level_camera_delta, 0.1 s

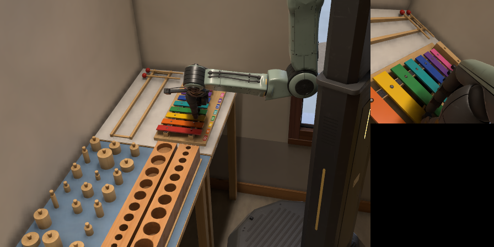R -41 1005 1413, 0 100 2, 8 -2 100, 1, tips 20 42 149, 22 71 151, 8 53 85, -13 48 77. Base. Camera 1814, -5 60 80, 100 8 0

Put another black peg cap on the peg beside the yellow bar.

R500501500500500500499m500500500r500500499 B500500500
